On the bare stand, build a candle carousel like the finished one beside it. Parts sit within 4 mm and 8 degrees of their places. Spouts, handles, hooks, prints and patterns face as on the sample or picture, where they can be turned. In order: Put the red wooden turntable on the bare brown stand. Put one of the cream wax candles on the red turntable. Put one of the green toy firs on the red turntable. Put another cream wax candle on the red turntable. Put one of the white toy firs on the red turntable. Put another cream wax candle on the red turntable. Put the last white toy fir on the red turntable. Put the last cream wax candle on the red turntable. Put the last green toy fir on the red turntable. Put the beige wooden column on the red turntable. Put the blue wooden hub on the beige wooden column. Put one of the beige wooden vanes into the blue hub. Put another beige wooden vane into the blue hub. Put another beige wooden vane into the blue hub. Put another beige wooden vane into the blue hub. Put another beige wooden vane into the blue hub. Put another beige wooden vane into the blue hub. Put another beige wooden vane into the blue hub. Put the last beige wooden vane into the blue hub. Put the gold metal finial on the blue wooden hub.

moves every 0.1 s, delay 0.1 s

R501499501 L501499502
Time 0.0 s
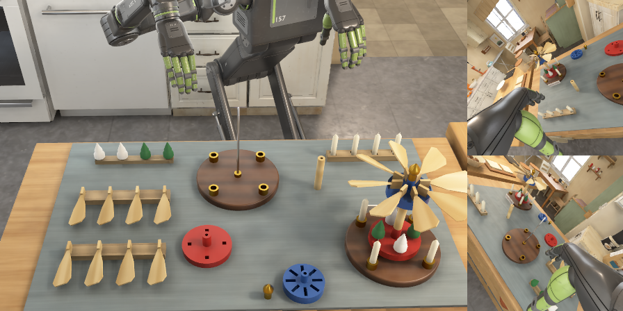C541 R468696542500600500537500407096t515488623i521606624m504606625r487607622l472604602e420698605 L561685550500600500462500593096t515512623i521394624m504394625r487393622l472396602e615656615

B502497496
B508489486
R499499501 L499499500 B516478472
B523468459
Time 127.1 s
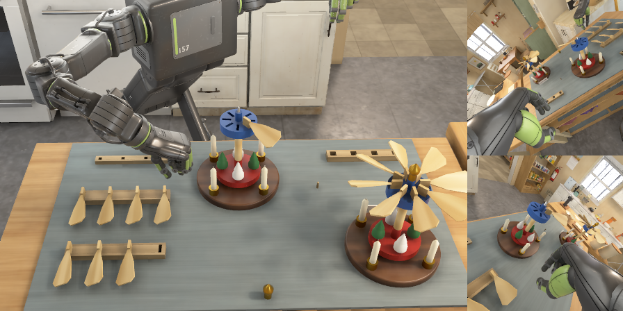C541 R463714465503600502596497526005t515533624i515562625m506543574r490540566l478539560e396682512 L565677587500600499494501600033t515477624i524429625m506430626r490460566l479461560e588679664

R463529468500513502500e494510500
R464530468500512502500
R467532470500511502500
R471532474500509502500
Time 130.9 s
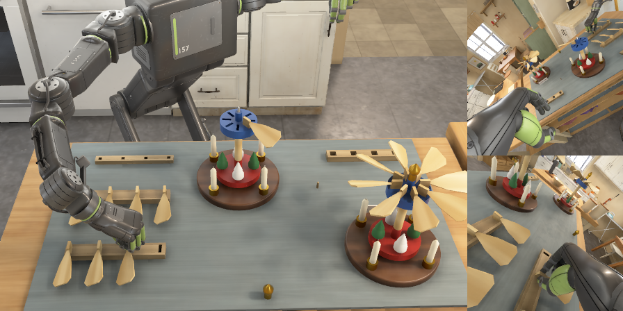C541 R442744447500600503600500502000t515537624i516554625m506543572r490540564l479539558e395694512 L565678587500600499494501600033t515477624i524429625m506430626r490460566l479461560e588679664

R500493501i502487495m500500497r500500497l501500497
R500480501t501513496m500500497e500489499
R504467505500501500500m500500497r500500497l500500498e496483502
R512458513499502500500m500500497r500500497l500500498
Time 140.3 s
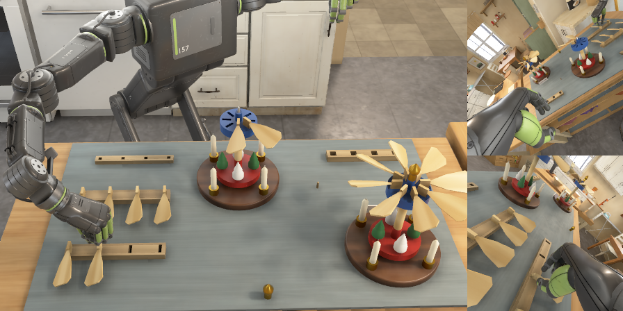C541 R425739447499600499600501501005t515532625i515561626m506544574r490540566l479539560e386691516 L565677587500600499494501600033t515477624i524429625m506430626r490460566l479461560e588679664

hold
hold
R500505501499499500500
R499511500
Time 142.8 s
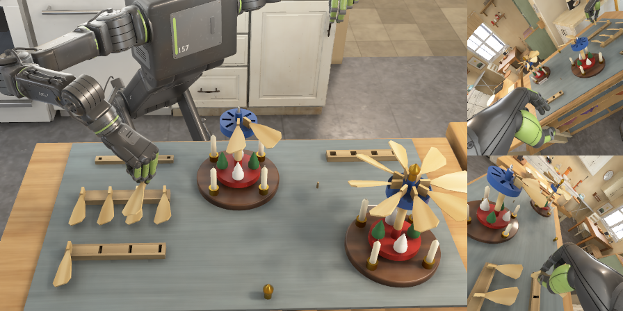C541 R455710470498600493591499459000t515539624i517555626m506544566r490540559l479540554e374682523 L565678587500600499494501600033t515477624i524429625m506430626r490460566l479461560e588679664

R545472535499518499500t503514494m500500497r499501498l500501498e519480491
R544472535499518499500e526474490
R544473535498518499500
R544474535498516500500m500501499r500501499l500501499
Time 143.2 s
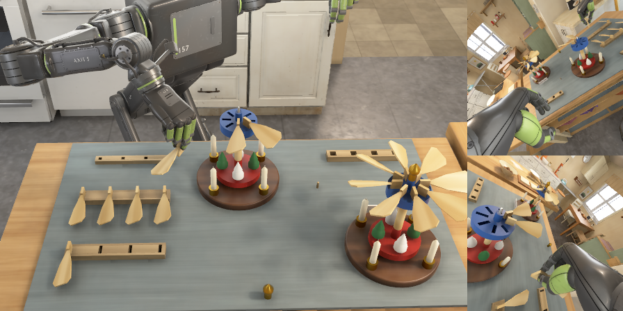C541 R475698485498600491577496436000t515539624i518554626m506544563r490541557l479541552e385672519 L565678587500600499494501600033t515477624i524429625m506430626r490460566l479461560e588679664

R544475535499515500500
R542479533499513499500e546469496
R537485529499510499500
R526496522500506500500
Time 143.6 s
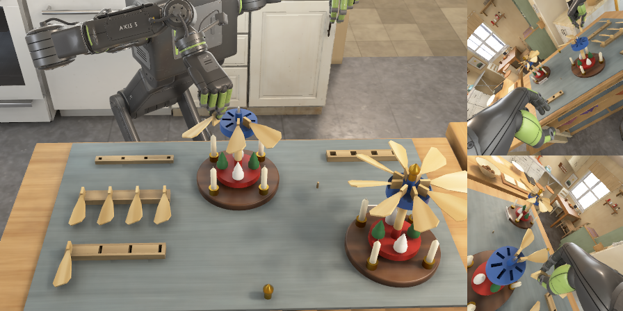C541 R493689498496599489564494423000t515539624i518554626m506545563r490542556l478542551e404659516 L566678587500600499494501600033t515477624i524429625m506430626r490460566l479461560e588679664

R513509512500503500500
R503513504
hold
hold
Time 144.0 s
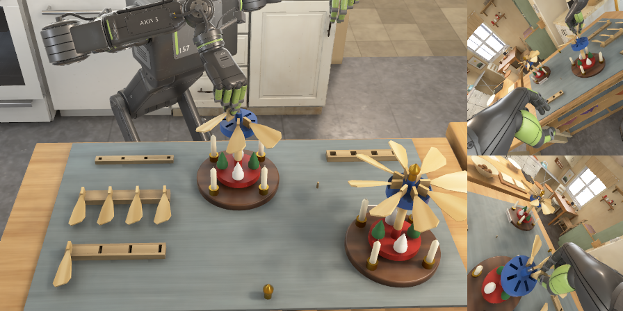C541 R497693501496599489562494421000t515539624i518554626m506545563r490542556l478542551e409659516 L565678587500600499494501600033t515477624i524429625m506430626r490460566l479461560e588679664

hold
R499499501
hold
hold
R497500500t504514495r500501499
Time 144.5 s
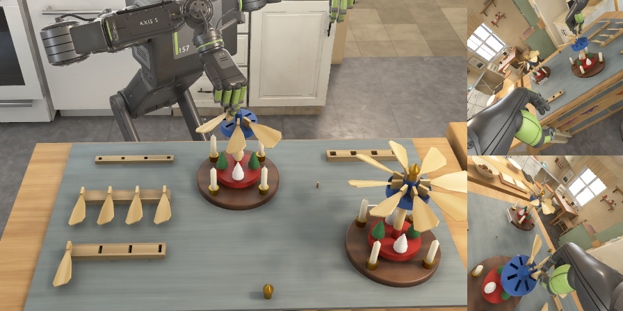C541 R497693502496599489562494422000t515539624i518554626m506545563r490542556l478542551e409659516 L566678587500600499494501600033t515477624i524429625m506430626r490460566l479461560e588679664

hold
hold
hold
R499500501497504500500
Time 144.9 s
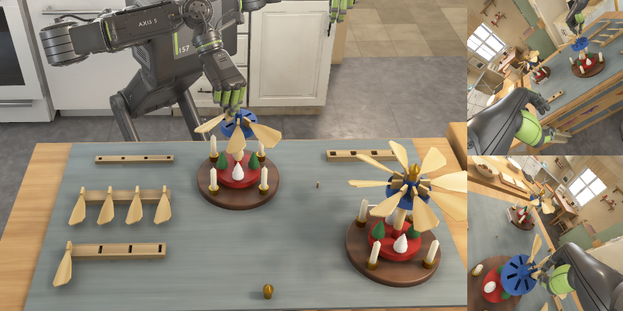C541 R497693502496599489562494422000t516539624i518554626m506545563r490543556l478542551e408659516 L566678587500600499494501600033t515477624i524429625m506430626r490460566l479461560e588679664

R498501501494507500500
R498500501494506500500
R498500501495505500500
R499502501
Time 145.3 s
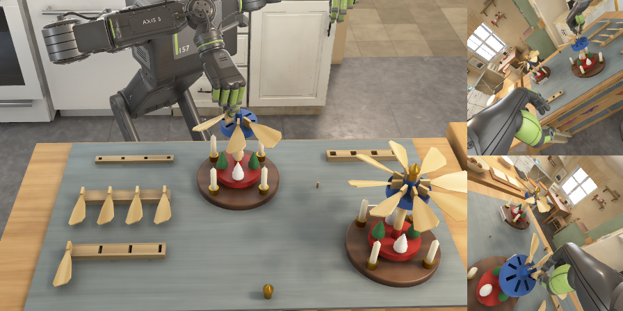C541 R497694501495598483555488417000t516539624i518554626m506545563r490543556l478542551e410657516 L566678587500600499494501600033t515477624i524429625m506430626r490460566l479461560e588679664

R499504501
R498504500
R498503500
R499504501
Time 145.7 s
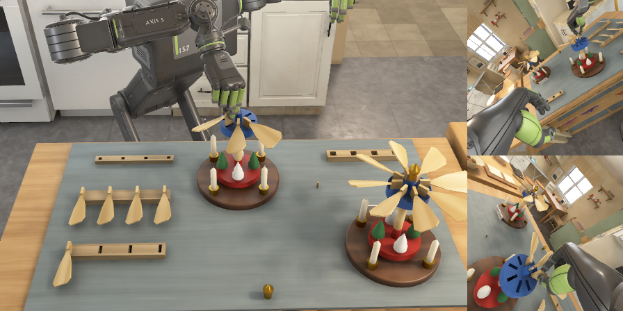C541 R496695501494598481554487417000t516539624i518554626m506545563r490543556l478542551e410658516 L566678587500600499494501600033t515477624i524429625m506430626r490460566l479461560e588679664

R499505501
R499506500
R499508500
R498507500
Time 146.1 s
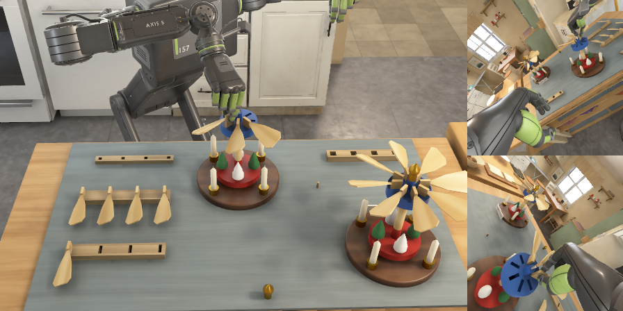C541 R497697501494598481554487417000t516539624i518554626m506545563r490543556l478542551e411659515 L566678587500600499494501600033t515477624i524429625m506430626r490460566l479461560e588679664

Re499499501
hold
hold
R499505500t504517494i502482492
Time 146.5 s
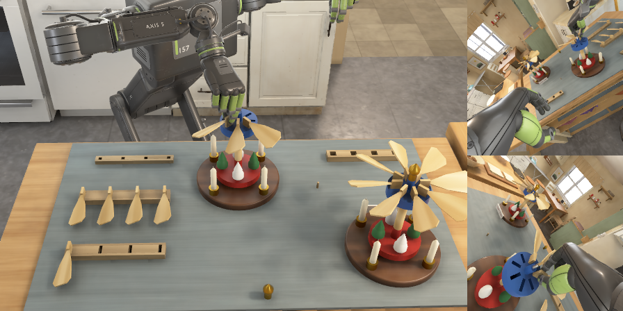C541 R497698502495598481554487417000t516539624i518555626m506545563r490543556l478542551e410659516 L566678587500600499494501600033t515477624i524429625m506430626r490460566l479461560e588679664

R499508500t505522491i503477488
R499509501i504476489
R498509500t505523491i504477489
R498507500
